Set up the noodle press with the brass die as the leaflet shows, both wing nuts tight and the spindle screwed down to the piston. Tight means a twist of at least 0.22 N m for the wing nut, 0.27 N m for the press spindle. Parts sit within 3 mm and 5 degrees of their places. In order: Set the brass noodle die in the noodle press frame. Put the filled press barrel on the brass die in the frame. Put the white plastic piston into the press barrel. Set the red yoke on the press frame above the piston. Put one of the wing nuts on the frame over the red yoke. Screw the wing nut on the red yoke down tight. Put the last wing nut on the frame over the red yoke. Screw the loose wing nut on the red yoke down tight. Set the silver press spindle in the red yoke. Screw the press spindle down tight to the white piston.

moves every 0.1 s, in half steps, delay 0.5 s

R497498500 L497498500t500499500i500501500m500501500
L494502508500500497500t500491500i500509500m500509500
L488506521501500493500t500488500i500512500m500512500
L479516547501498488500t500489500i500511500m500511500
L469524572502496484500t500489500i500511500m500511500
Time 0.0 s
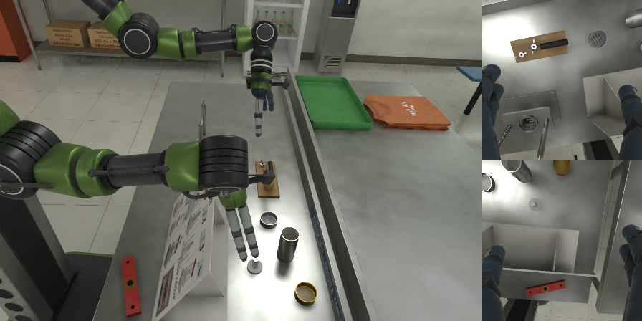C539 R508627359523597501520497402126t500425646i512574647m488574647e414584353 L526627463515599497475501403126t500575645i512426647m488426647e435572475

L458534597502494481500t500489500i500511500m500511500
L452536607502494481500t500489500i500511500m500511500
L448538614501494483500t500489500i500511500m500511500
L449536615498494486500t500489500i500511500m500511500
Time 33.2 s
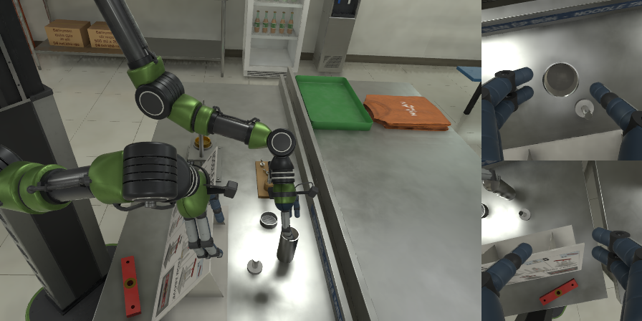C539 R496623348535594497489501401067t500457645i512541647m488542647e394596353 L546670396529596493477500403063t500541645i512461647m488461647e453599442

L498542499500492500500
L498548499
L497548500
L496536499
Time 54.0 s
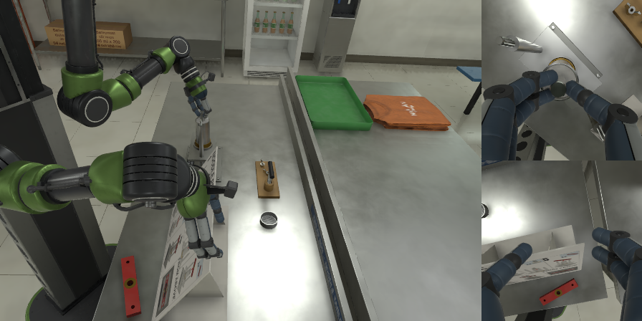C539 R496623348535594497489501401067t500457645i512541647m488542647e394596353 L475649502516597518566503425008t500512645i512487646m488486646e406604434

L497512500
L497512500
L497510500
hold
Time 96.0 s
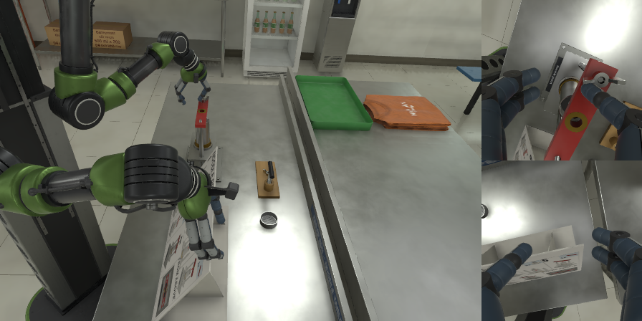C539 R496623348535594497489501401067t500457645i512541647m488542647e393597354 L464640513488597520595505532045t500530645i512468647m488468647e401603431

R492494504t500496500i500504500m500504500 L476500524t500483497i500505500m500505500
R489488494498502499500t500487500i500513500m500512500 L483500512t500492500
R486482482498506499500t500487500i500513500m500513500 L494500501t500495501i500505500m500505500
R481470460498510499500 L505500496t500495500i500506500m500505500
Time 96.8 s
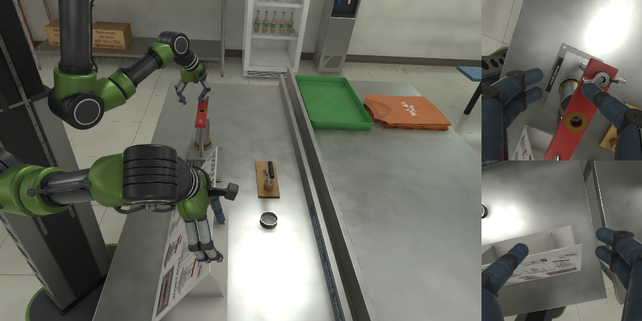C539 R496622347535594496488500401086t500448646i512551647m488551647e393597353 L464640513487597521594506533042t500532646i512473647m488473647e400602431

R474454412500518500500 L507474498500502497500t500494499i500505499m500505499
R477460432500514500500 L500478500499508492500t500499500i500501500m500501500
R481470453498512499500 L498486499495516486500i500499500
R487482475 L505490494495526481500
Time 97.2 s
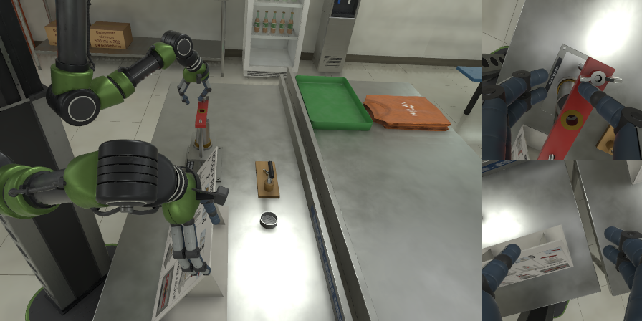C539 R492615335535593493479500402094t500444646i512555647m488555647e394596349 L467638512485596522593506537031t500525646i512477647m488477647e399603434

R493492490 L514492488496534479500
L529494479496540479500m500499500
L538496471496542482500
L547498463497544485500
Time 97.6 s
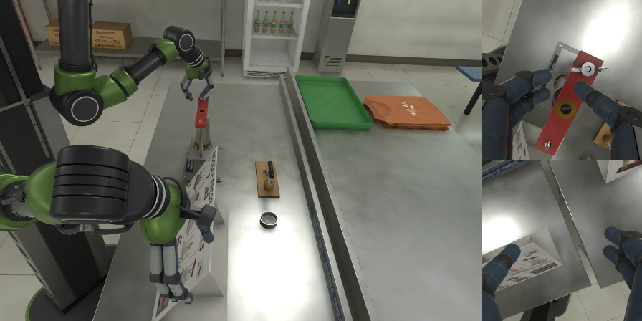C539 R488608321534593489469500405094t500444646i512555647m488555647e394594344 L469635511489597522594503533026t500523645i512480646m488479646e400603434

L551498456497546488500
L556500450499546489500
L558502444497548490500
L561502441498548493500
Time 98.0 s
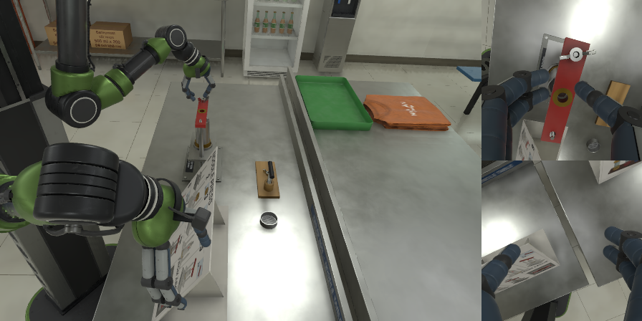C539 R488607319534593488468500405094t500444646i512555647m488555647e394594343 L473634508505598520599493512028t500523646i512478646m488478646e400602431

L562504436498548496500
L561504434500548497500
L559506430501548498500
L556506427501548498500
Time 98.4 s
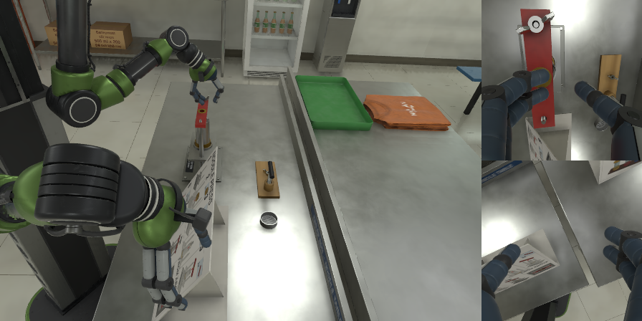C539 R488607319534593488468500405094t500444646i512555647m488555647e394594343 L483634500516597516598487485028t500523646i512478646m488478646e400603433

L553506425501546498500
L550506422501548498500
L548506421501548498500
L544508417501548498500
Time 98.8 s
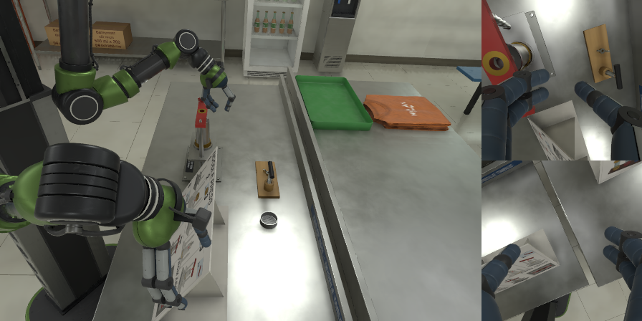C539 R488607320534593488468500405094t500444646i512555647m488555647e394594343 L494635488521597511589485458028t500523646i512478646m488478646e400604439

L542508416501546498500
L536510414501548498500
L533510412502548497500
L530512409502548497500
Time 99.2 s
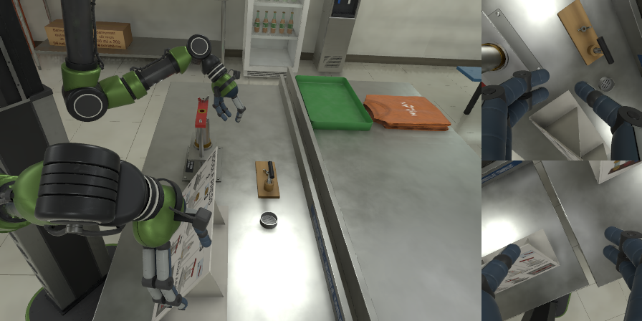C539 R488607320534593488468500405094t500444646i512555647m488555647e394594343 L504636475524597506574486434028t500523646i512478646m488478646e403605445

L527512407502546497500
L523512404502546497500
L520512402504548495500
L517514397504548495500
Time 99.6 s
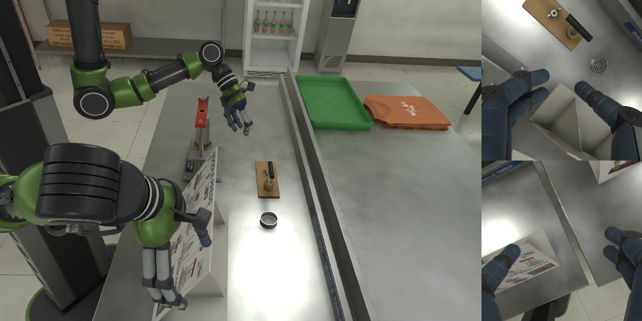C539 R488607320534593488468500405094t500444646i512555647m488555647e394594343 L511638460525597501552487416028t500523646i512478646m488478646e407606449

L515514395505548494500
L513516394505546494500
L513514391505546494500
L512516390505546494500
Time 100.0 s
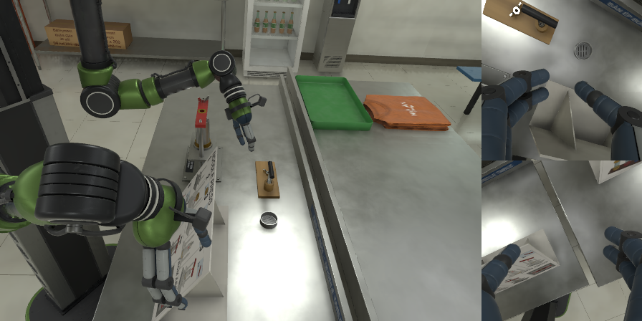C539 R488607320534593488468500405094t500444646i512555647m488555647e394594343 L516641444526596496527489404028t500523646i512478646m488478646e412606452

L513516389505548494500
L513516389505548494500
L514514390504546495500
L515514395504544495500
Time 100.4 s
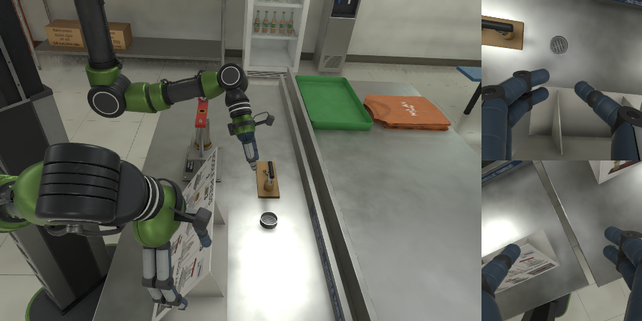C539 R488607320534593488468500405094t500444646i512555647m488555647e394594343 L519643425528596492499492400028t500523646i512478646m488478646e418607453

L515512403504542495500
L511508423504536495500
L508504443502526497500
L503502470
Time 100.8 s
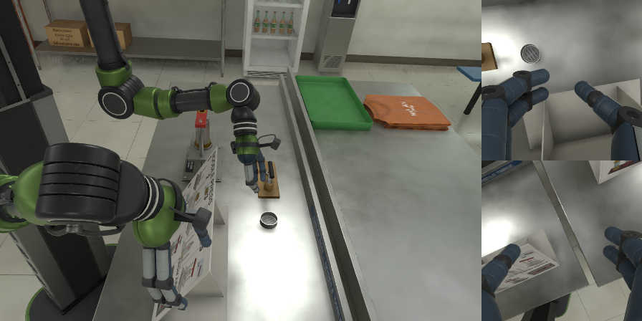C539 R488607320534593488468500405094t500444646i512555647m488555647e394594343 L522647406529595488471496404028t500523646i512478646m488478646e427606450

hold
L498498499498502499500
hold
hold
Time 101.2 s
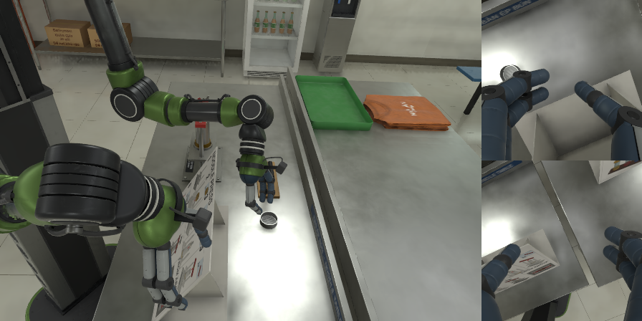C539 R488607319534593488468500405094t500444646i512555647m488555647e394594343 L524648392528595484451500413028t500523646i512478646m488478646e436605446

hold
B499502500
B497508501
B494516502
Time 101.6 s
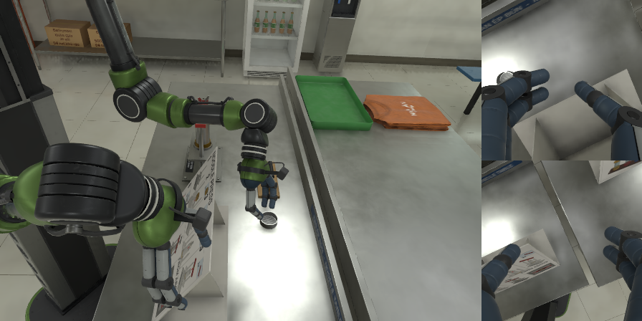C539 R488607320534593488468500405094t500444646i512555647m488555647e394594343 L524649390528595483449500414028t500523646i512478646m488478646e437604445

B491525503
L501500508 B488534504
B485541506
B482547507
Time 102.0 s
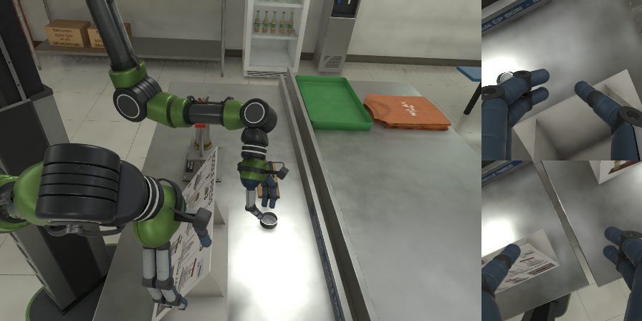C539 R488607320534593488468500405094t500444646i512555647m488555647e394594345 L525649391528595483449500414028t500523646i512478646m488478646e438604447

B481553507
B479557507
B478560507
B477562508
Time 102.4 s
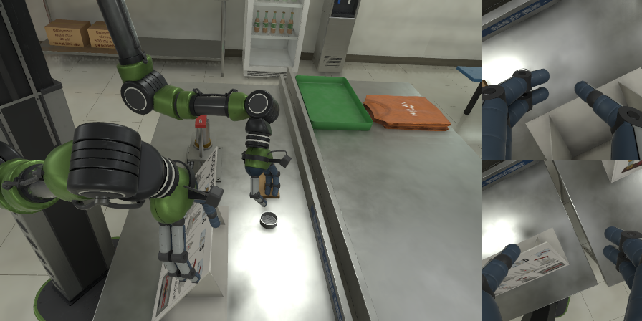C539 R493607336534593489469500405094t500444646i512555647m488555647e399594359 L529649407528595484450500413028t500523646i512478646m488478646e441604461

B476564508
B476564509
B477562508
B478559508
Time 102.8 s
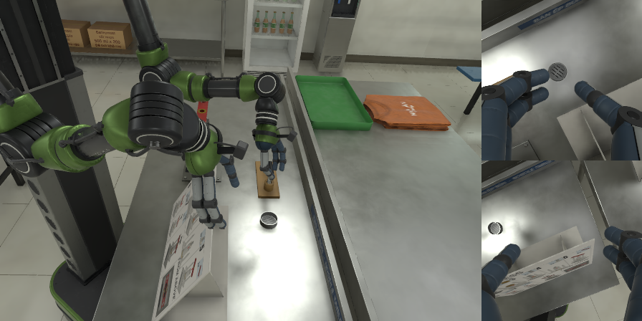C539 R502607364534593489471500404094t500444646i512555647m488555647e408594384 L537649435529595484452500412028t500523646i512478646m488478646e448604488

B480555507
B482550506
B484544506
B486537505
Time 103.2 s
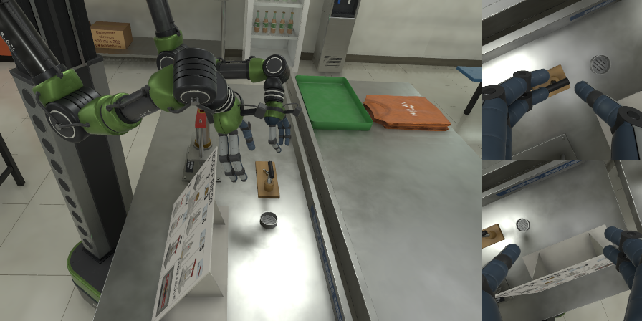C539 R512607396535593490474499404094t500444646i512555647m488555647e417594413 L544649468529595485454500411028t500523646i512478646m488478646e454604518

B489529504
B492521503
B496513502
hold
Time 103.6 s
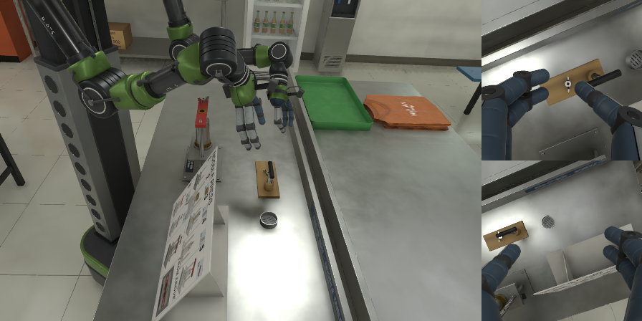C539 R519607421535593491476499403094t500444646i512555647m488555647e423594437 L550649494529595485456500410028t500523646i512478646m488478646e459604542

hold
hold
hold
hold
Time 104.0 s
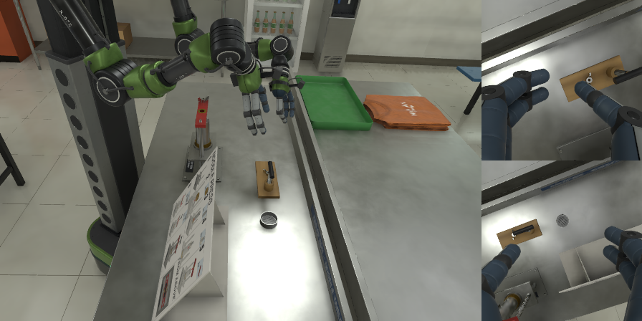C539 R522607433535593491476499403094t500444646i512555647m488555647e426594447 L552649506529594485457499410028t500523646i512478646m488478646e460604553

hold
hold
hold
hold
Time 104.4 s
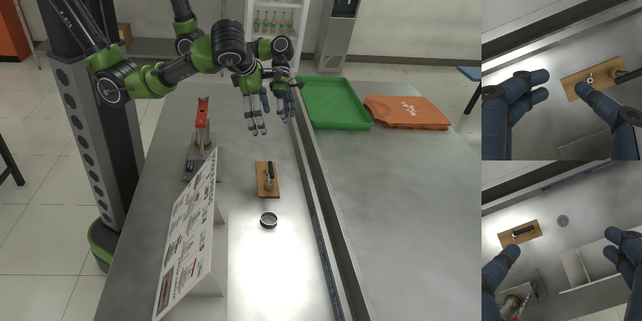C539 R522607431535593491476500403094t500444646i512555647m488555647e426594447 L552649505529595486457500410028t500523646i512478646m488478646e461604553

hold
hold
hold
hold
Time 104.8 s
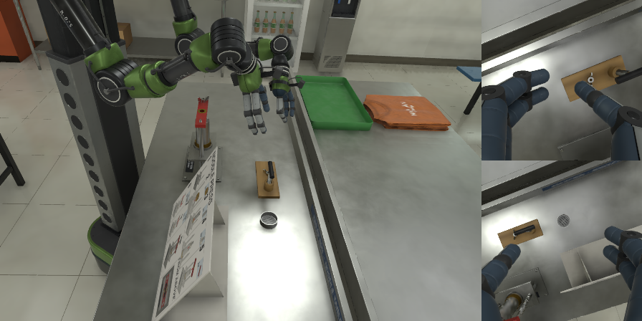C539 R522607432535593491476499403094t500444646i512555647m488555647e426594448 L552649506529595486457500410028t500523646i512478646m488478646e460604553

R497504500e503506500 L497504500e503506500
R497520500e503520500 L497520500e504520498
R497540500e501536498 L498538499e503536500
R497554500e500548500 L498554499e503546500
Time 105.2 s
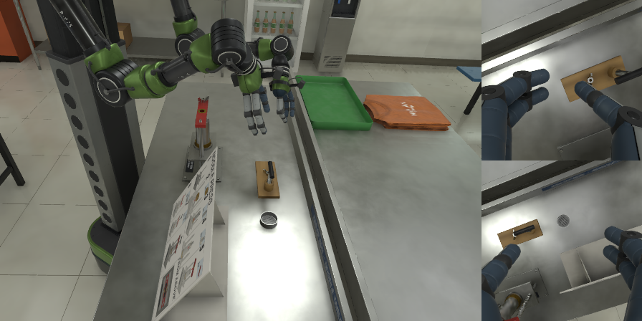C539 R522607432535593491476500403094t500444646i512555647m488555647e426594447 L552649505529595486457500410028t500523646i512478646m488478646e460604553

R497560500e497552500 L500560500e503550500
R497556500e500552500 L499556502e503552500
R497548500e504550498 L499546502e503552500
R497530500e507540498 L497530500e503544500
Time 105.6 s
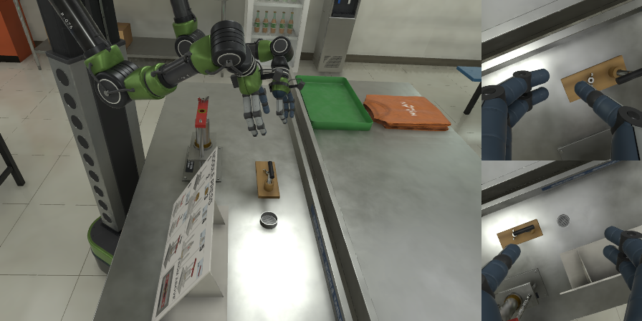C539 R522610432535593491476500403094t500444646i512555647m488555647e426597448 L552652505529595486457500410028t500523646i512478646m488478646e460607553

hold
L497502500
hold
hold
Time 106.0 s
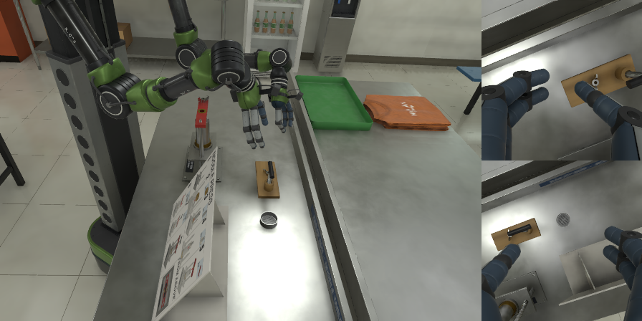C539 R522620432535593491476500403094t500444646i512555647m488555647e426606448 L552662505529595486457500410028t500523646i512478646m488478646e460616553

R497502500 L496502499
R497512498 L493512492502504501500
R496528495 L488526483505510504500
R496550492 L480550467510518510500
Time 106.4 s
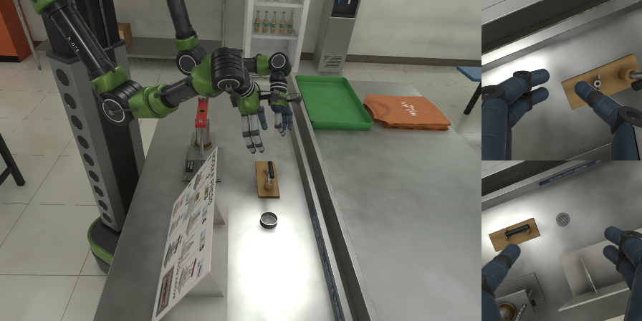C539 R522622432535593491476500403094t500444646i512555647m488555647e426609447 L552664505529594486457500410028t500523646i512478646m488478646e461619553

R496566489 L468570453515524514500
R494564488502500501500 L461586442517528518500
R495552491 L456590436518530522500
R494530495 L455582437519530525500
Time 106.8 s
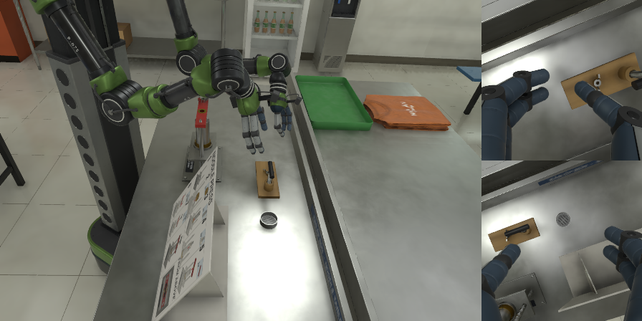C539 R522624432535593491476500403094t500444646i512555647m488555647e426610448 L552666504528595486455500411028t500523646i512478646m488478646e461619552

L458570440518526526500
R497502500 L468548450514518521500
L479528461511512516500
L490512477507506510500
